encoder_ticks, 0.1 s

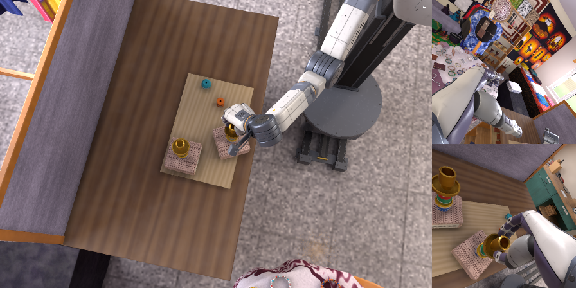R joints 51 12 26 61 -54 -113 83, 550 -544 195, 0 1 -100, -63 -77 0, 30, tips 15 24 125, 24 68 126, 6 69 126, -10 43 56, -22 41 51. L joints 52 13 -18 117 38 -74 92, 586 19 552, 25 -95 -20, -97 -26 -2, 96, tips 15 12 123, 21 -106 124, 4 -106 125, -13 -107 122, -28 -104 102. Torso joints 844. Camera 947 -542 1409, -26 -4 -96, -20 98 2
2633,2185,2341,2738,1439,768,2997,30,15,24,125,24,68,126,6,69,126,-10,43,56,-22,41,51,2634,2199,1842,3380,2484,1202,3089,96,15,12,123,21,-106,124,4,-106,125,-13,-107,122,-28,-104,102,844

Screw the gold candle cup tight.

2550,2181,2315,2880,1509,835,2791,34,15,23,125,24,71,126,6,72,126,-10,41,62,-22,40,55,2635,2199,1842,3381,2483,1201,3090,96,15,12,123,21,-106,124,4,-106,125,-13,-107,122,-28,-104,102,843
